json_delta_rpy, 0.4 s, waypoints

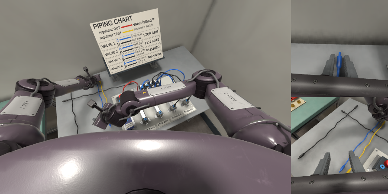R 292 250 1038, 25 67 -70, 94 -35 0, 43. L 693 437 846, 72 27 -64, 35 -94 0, 21. Base. Head 0 62. Camera 122 3 1564, 47 0 -88, 0 -100 0

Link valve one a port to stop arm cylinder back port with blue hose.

{"right": {"position": {"x": -0.9, "y": -0.3, "z": 0.0}}, "left": {"position": {"x": -1.3, "y": 0.0, "z": -12.5}}, "base": {"forward": 0.0, "left": -0.1, "turn_left": 0.0}, "head": {"pan": -0.1, "tilt": 0.0}}
